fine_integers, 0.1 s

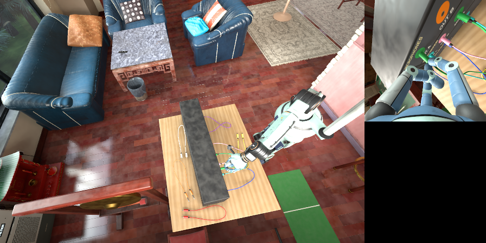R 707 245 232, 61 -5 -79, -79 8 -61, 21, tips 0 28 102, 8 12 147, -6 12 146. Base. Camera 942 455 1254, -6 -51 -86, -96 27 -9
70691,24450,23164,-17616,19397,-6542,2095,0,2808,10236,758,1161,14664,-638,1188,14642,0,0,0

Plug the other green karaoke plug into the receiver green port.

71791,24344,23043,-17555,19310,-6615,690,0,2800,10197,-763,137,13705,823,108,13670,33,0,-1
